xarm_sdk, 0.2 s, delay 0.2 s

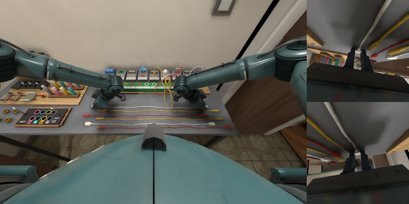R 436 -263 16, 0 -71 -71, 100 0 0, 16. L 437 304 16, 0 71 -71, -100 0 0, 17. Base. Head 0 52. Camera 103 0 471, 62 0 -79, 0 -100 0
right.set_servo_cartesian([435.7, -262.7, 15.6, 179.9, 45.1, 90.1])
right.set_gripper_position(127)
left.set_servo_cartesian([437.2, 304.4, 15.6, -179.8, 45.0, -89.9])
left.set_gripper_position(128)
base.move(0.0, 0.0, 0.0)
head.move(0.1, 51.9)

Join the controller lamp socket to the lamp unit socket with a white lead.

right.set_servo_cartesian([438.4, -260.2, 21.7, 179.0, 44.4, 89.1])
right.set_gripper_position(0)
left.set_servo_cartesian([438.2, 301.5, 21.2, -178.9, 44.2, -89.0])
left.set_gripper_position(0)
